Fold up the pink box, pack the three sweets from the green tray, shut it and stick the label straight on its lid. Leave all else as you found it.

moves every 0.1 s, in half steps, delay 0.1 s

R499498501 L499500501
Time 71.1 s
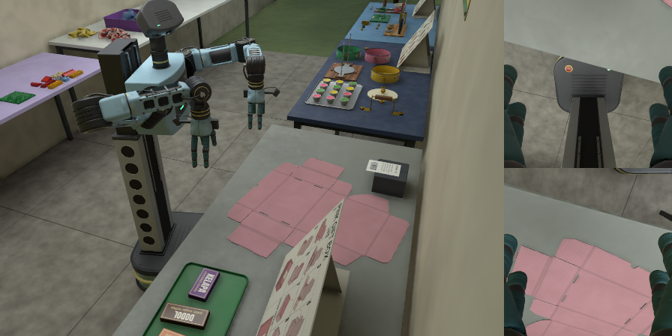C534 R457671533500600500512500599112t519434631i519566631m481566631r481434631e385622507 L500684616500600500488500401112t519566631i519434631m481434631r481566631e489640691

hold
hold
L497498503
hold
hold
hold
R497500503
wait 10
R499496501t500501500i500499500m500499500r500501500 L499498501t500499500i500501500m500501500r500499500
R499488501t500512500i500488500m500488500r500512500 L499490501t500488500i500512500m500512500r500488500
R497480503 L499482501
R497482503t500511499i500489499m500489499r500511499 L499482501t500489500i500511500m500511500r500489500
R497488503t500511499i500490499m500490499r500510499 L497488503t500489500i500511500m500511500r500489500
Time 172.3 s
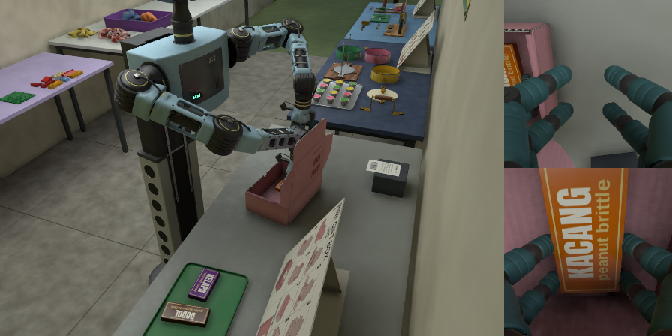C534 R535722545500600499556500583049t519467630i519533631m481534631r481469631e475640505 L541690584500600500555500583026t519521632i519479631m481479631r481522631e533613657

R497500500
hold
hold
R497498500
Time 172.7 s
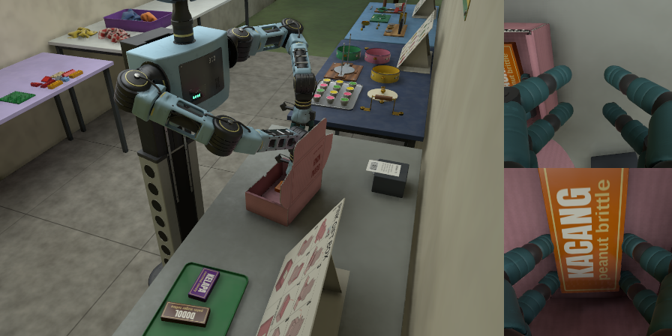C534 R535722545500600499556500583049t519467630i519533631m481534631r481469631e475640505 L541690584500600500555500583026t519521632i519479631m481479631r481522631e533613657

R497488500t500507499i500487498m500487498r500512498
R497468500t500499500i500499500m500499500r500499500
R497436500t500498500i500502500m500502500r500498500
R497400500t500496500i500504500m500504500r500496500e515456460
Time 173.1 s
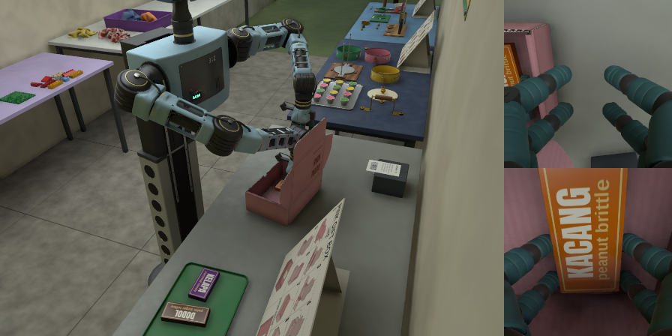C534 R535718545500600499556500583053t519465631i519534631m481535631r481466631e475639503 L541690584500600500555500583026t519521632i519479631m481479631r481522631e533613657

R487382488t500492500i500510500m500509500r500490500e512446441
R470382470500498500500t500492500m500509500r500490500
R446406446t500495500i500506500m500505500r500493500
R422440422500496503500m500501500r500498500
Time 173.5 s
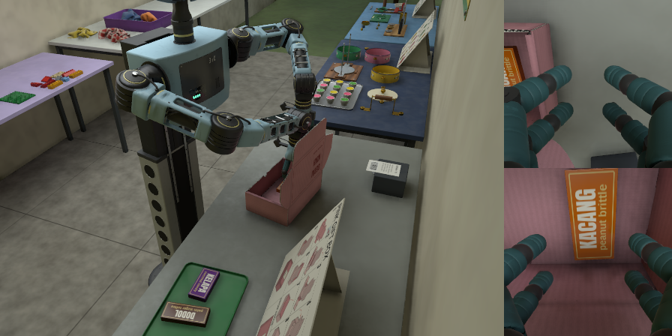C534 R532701542501600499555500583069t519457631i519543631m481544631r481457631e475631491 L541690584500600500555500583026t519521632i519479631m481479631r481522631e533613657

R406470405500496503500
R398486395500494503500
R395492392e419486384
R394494394500494503500
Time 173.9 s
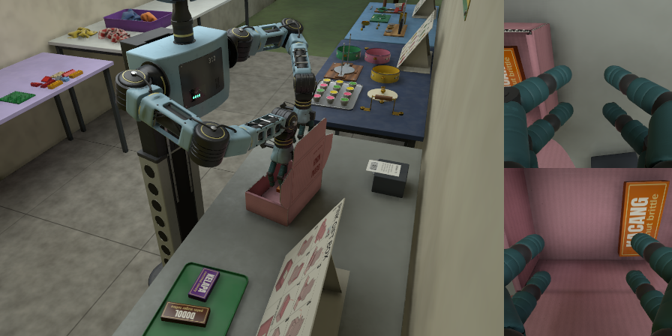C534 R517697526501600500553499585070t519457631i519543631m481543631r481457631e465629471 L541690584500600500555500583026t519521632i519479631m481479631r481522631e533613657

R394494394
R392496393500494503500
R394498391
R396498388500494503500
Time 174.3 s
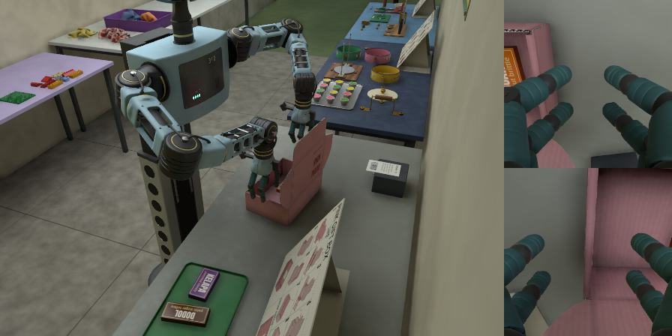C534 R501696510501600500551499586070t519457631i519543631m481543631r481457631e447626456 L541690584500600500555500583026t519521632i519479631m481479631r481522631e532613657

R403500383499492504500
R410504379499490504500e374468452
R417506374499488501500
R421508373499488501500
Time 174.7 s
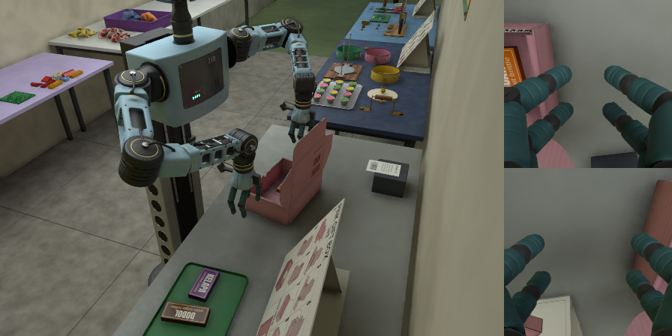C534 R486696491501600500547500588070t519457631i519543631m481543631r481457631e427622447 L541690584500600500555500583026t519521632i519479631m481479631r481522631e532613657

R424508372499488501500
R425508371499488501500
R425508371499486501500
R425510371499486501500
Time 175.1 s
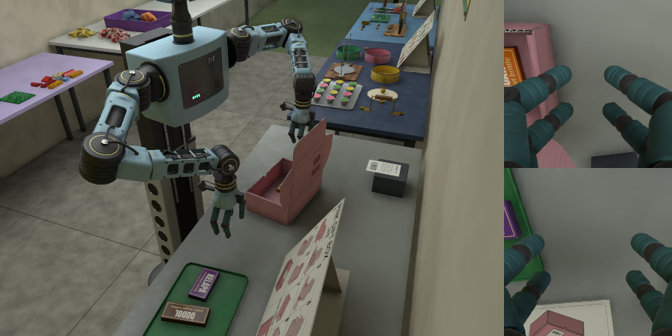C534 R475698471500600500540499592070t519457631i519543631m481543631r481457631e407618446 L541690584500600500555500583026t519521632i519479631m481479631r481522631e533613657

R426510372499486501500
R426510372499488501500
R426514372499488501500
R426520372497488500500
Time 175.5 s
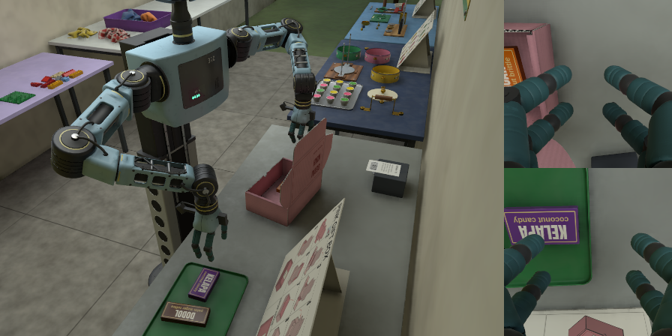C534 R463700451500600501533499594070t519457631i519543631m481543631r481457631e393615448 L541690584500600500555500583026t519521632i519479631m481479631r481522631e533613657

R428530374497488500500
R430538378497488500500
R430544378497488500500
R431546379497490500500
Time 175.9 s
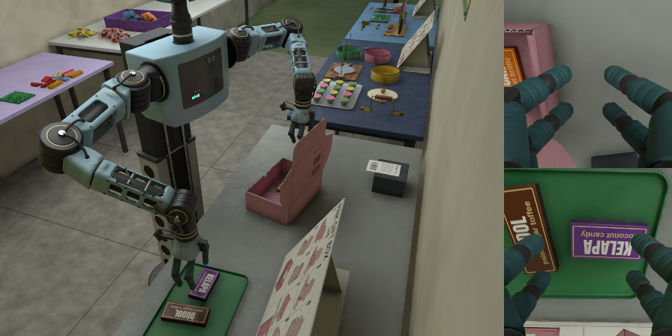C534 R452705431500600501527499596070t519457631i519543631m481543631r481457631e387614450 L541690584500600500555500583026t519521632i519479631m481479631r481522631e533613657

R442540400497492500500
R461526436
hold
hold
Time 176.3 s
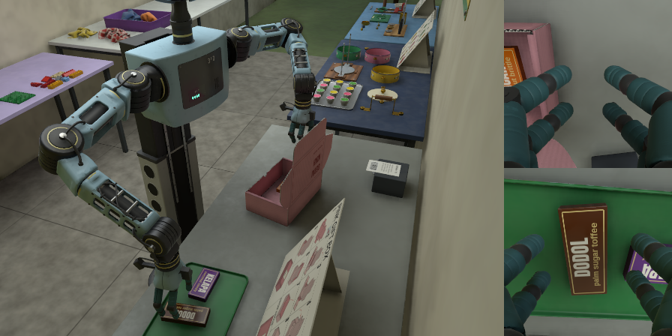C534 R444711418500600500524500597070t519457631i519543631m481543631r481457631e388615450 L541690584500600500555500583026t519521632i519479631m481479631r481522631e533613657

hold
R499498501500500500500
hold
hold
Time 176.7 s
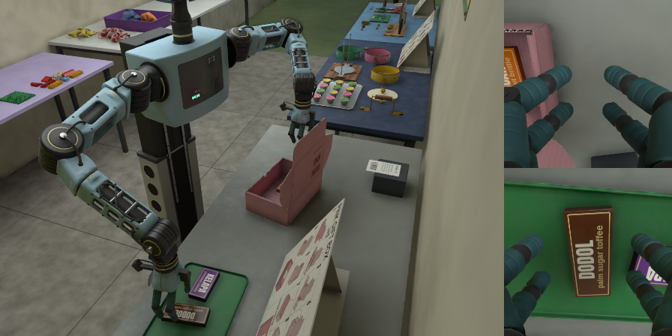C534 R444711418500600500524500597070t519457631i519543631m481543631r481457631e388615450 L541690584500600500555500583026t519521632i519479631m481479631r481522631e533613657

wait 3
R502500504
R503500505
hold
hold
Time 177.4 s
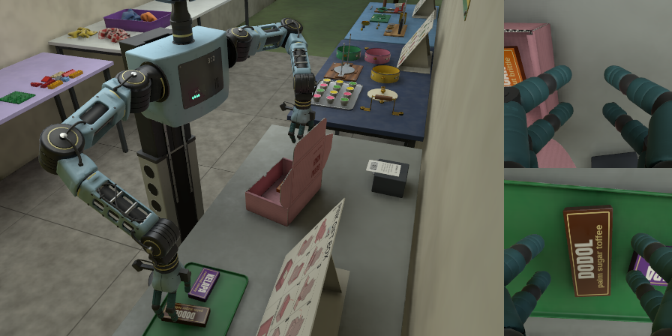C534 R445711419500600500524500597070t519457631i519543631m481543631r481457631e388615450 L541690584500600500555500583026t519521632i519479631m481479631r481522631e533613657

hold
hold
R497520503500496500500t500506501i500495500m500495500r500505500
R496542504500494500500e519508493
R497560506500492500500t500505500i500495500m500495500r500505500e529516491
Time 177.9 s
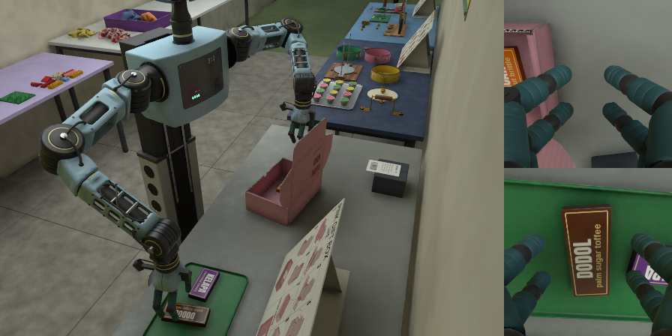C534 R445712419500600500523500597065t519460631i519541631m481541631r481459631e389616450 L541690584500600500555500583026t519521632i519479631m481479631r481522631e533613657

R497564506500492500500t500505500i500495500m500495500r500505500e532516491
R497546503t500505500i500495500m500495500r500505500
R497526503t500505500i500495500m500495500r500505500
Rt500505500i500495500m500495500r500505500
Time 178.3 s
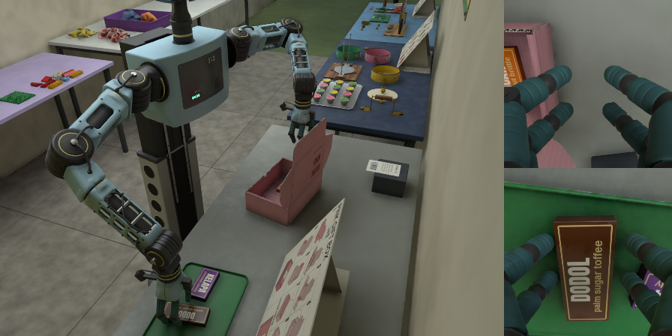C534 R444721419500600501519499598053t519466631i519535631m481536631r481465631e393618449 L541690584500600500555500583026t519521632i519479631m481479631r481522631e533613657

Rt500499500i500495500m500495500r500505500
Rt500498500i500495500m500495500r500505500
Ri500500499m500495500r500501500
Rt500505499i500495499m500495499r500505499
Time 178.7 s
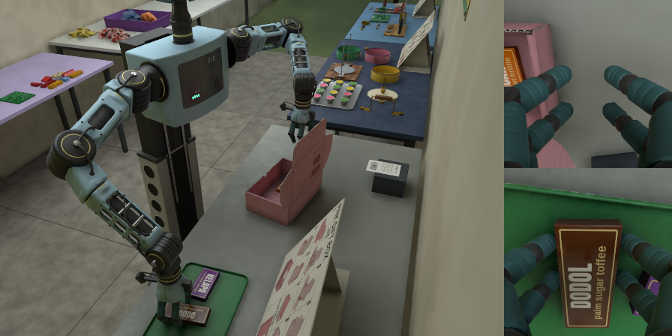C534 R444722419500600500519500598049t519467631i519532631m481531631r481468631e393618449 L541690584500600500555500583026t519521632i519479631m481479631r481522631e533613657

R499496501t500511498i500486497m500486497r500515497
R499482501t500516497i500477495m500478494r500524494
R499464501t500515496i500476493m500476493r500525493
R499450501
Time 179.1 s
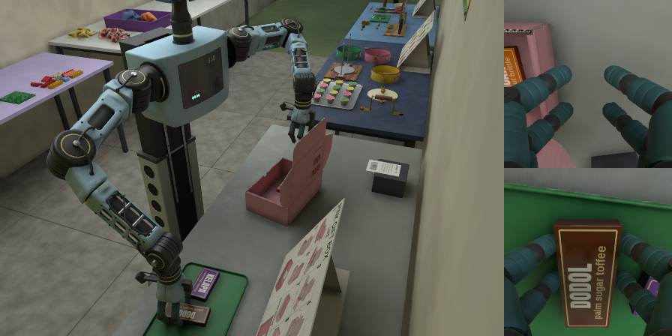C534 R444721419500600500519500598044t519470631i519530631m481530631r481469631e392617449 L541690584500600500555500583026t519521632i519479631m481479631r481522631e533613657

R499446501
R499460501t500514497
hold
hold
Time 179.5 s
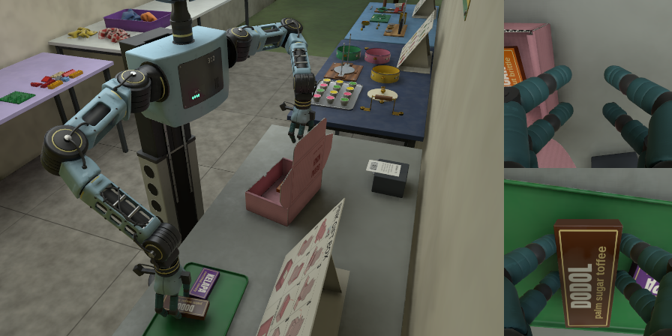C534 R444714419500600500519500598044t519470630i519530631m481530631r481469631e389615450 L541690584500600500555500583026t519521632i519479631m481479631r481522631e533613657

hold
hold
R519480536500504500500
R539462573499508499500
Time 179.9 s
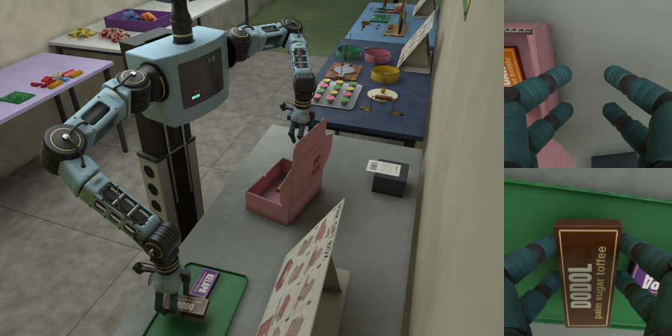C534 R445713420500600500519500598044t519470630i519530631m481530631r481469631e389615450 L541690584500600500555500583026t519521632i519479631m481479631r481522631e533613657

R555446603499512499500
R560440616500514500500
R562440620500514500500
R562444620500514500500
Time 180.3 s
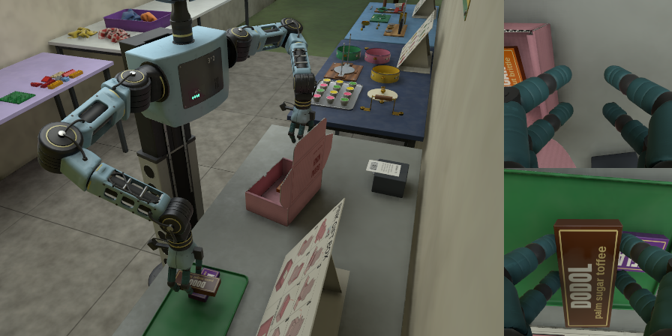C534 R454704437500600499526501597044t519470630i519530631m481530631r481469631e388614450 L541690584500600500555500583026t519521632i519479631m481479631r481522631e533613657

R563450621501514499500
R565458623503516500500e550506483
R566470627503516500500e567506479
R568478628503516500500
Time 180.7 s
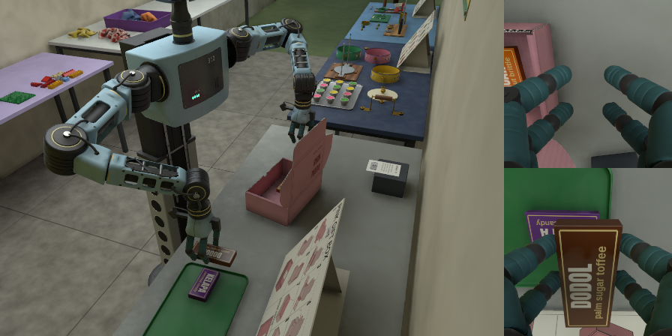C534 R465698455500600499534501594044t519470630i519530631m481530631r481469631e394614448 L541690584500600500555500583026t519521632i519479631m481479631r481522631e533613657

R567486630501514499500
R567490630501514499500
R567492630501514499500
R567492630501514499500
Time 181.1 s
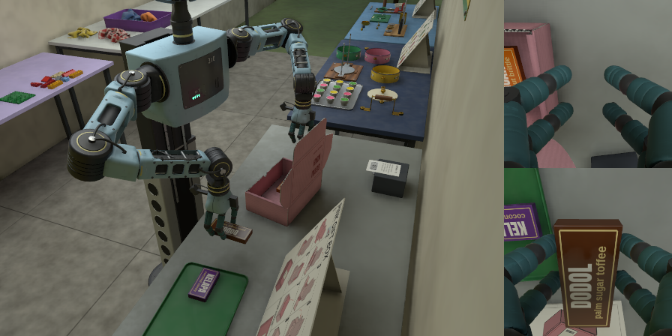C534 R476696475500600499542501591044t519470630i519530631m481530631r481469631e409618445 L541690584500600500555500583026t519521632i519479631m481479631r481522631e533613657

R567492630501514499500e630522511
R568492628501514499500
R569494627501514499500
R573496625501512499500
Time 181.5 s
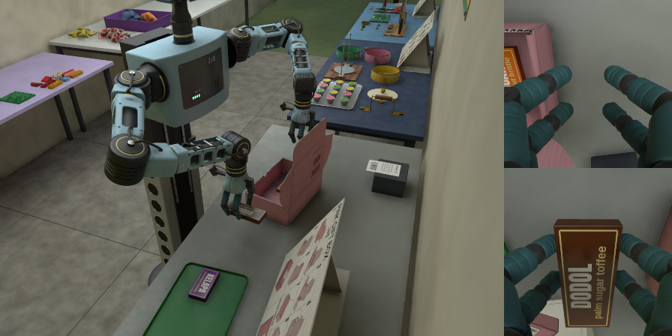C534 R487695495500600499549501587044t519470630i519530631m481530631r481470631e430621448 L541690584500600500555500583026t519521632i519479631m481479631r481522631e533613657

R576498625501510499500
R578502623
R579502622501506499500
R579506619501506499500
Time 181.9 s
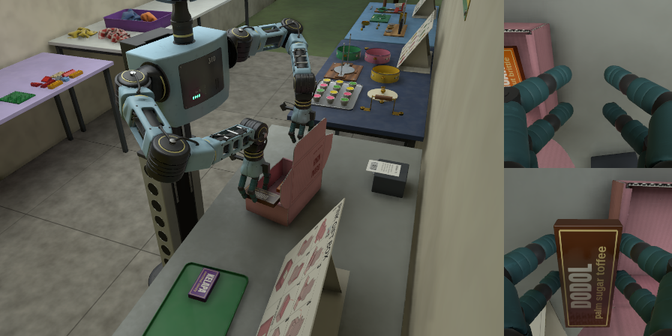C534 R500695514499600499553501585044t519470630i519530631m481530631r481470631e451626458 L541690584500600500555500583026t519521632i519479631m481479631r481522631e533613657

R574516612501506499500e596524594
R568534601e579524592
R548562570
R526588540503502497500
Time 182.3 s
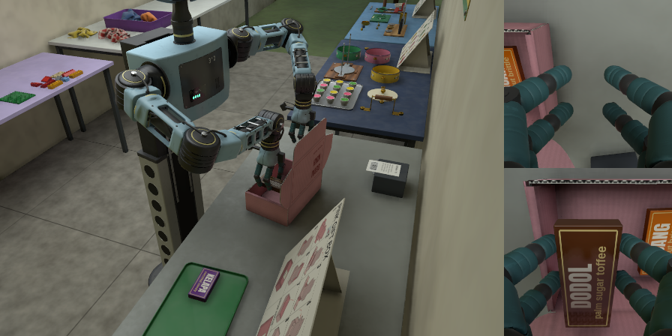C534 R511700531499600499555501584044t519470630i519530631m481530631r481470631e465631472 L542690584500600500555500583026t519521632i519479631m481479631r481522631e533613657

R509606514
R500612503
R497596497500500497500
R496574496
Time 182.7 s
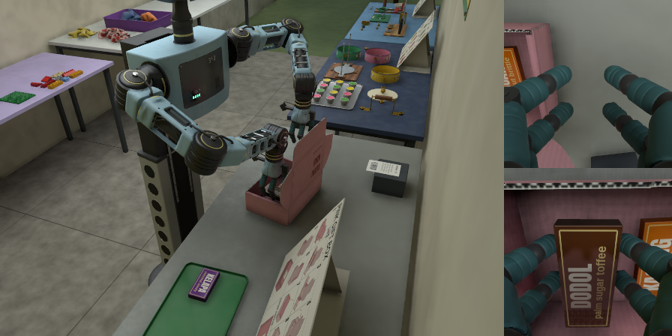C534 R513716533499600500556500583044t519470630i519530631m481530631r481470631e465638478 L541690584500600500555500583026t519521632i519479631m481479631r481522631e533613657

R496544496
hold
hold
R497502497
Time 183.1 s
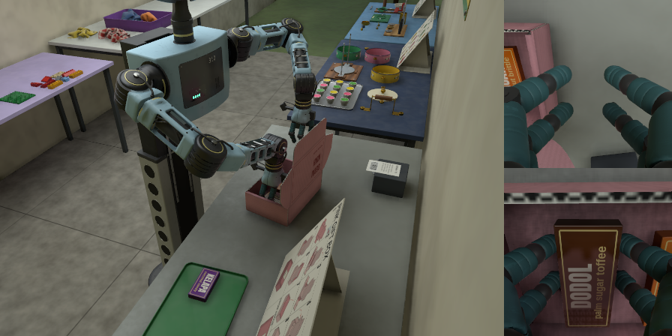C534 R513722533500600500556500583044t519470630i519530631m481530631r481470631e464641480 L541690584500600500555500583026t519521632i519479631m481479631r481522631e533613657

hold
hold
R499480499t500507499i500488497m500487497r500512497
R499456499t500500499i500499500m500501500r500500501
R499418499t500498500i500502500m500502500r500498500e510458477
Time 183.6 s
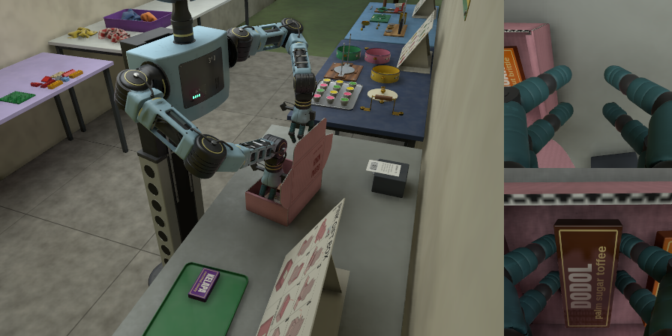C534 R513721533500600500556500583045t519470630i519531631m481530631r481469631e464640479 L541690584500600500555500583026t519521632i519479631m481479631r481522631e533613657

R496390496500498500500t500496500i500504500m500504500r500496500
R483380480500494500500t500490501i500510500m500511500r500490500
R469390456500486500500t500488501i500512500m500512500r500489500
R448420426499476501500i500509500
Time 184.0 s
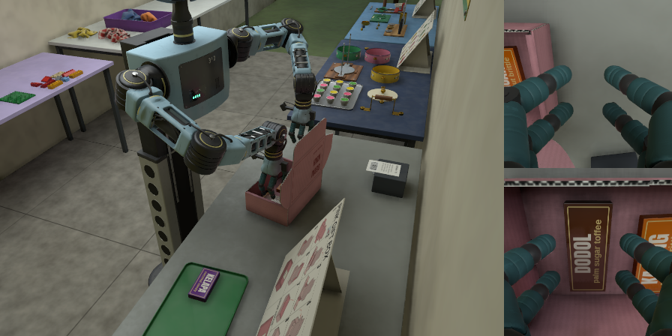C534 R512705532500600500554500584060t519462631i519538631m481538631r481462631e464632472 L541690584500600500555500583026t519521632i519479631m481479631r481522631e533613657

R432452402499468501500t500496500
R423476385499464501500t500499500
R420488380499460501500
R420494380500458503500
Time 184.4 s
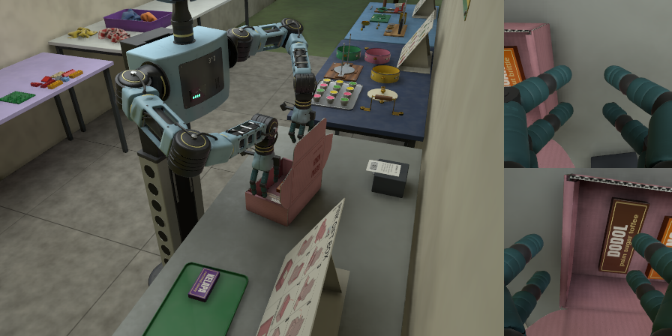C534 R502697517501600500540500592072t519456631i519544631m481544631r481456631e451626458 L541690584500600500555500583026t519521632i519479631m481479631r481522631e533613657

R424496384499454501500e390462434
R433498395499452501500
R443502408499450501500
R452504419499448501500
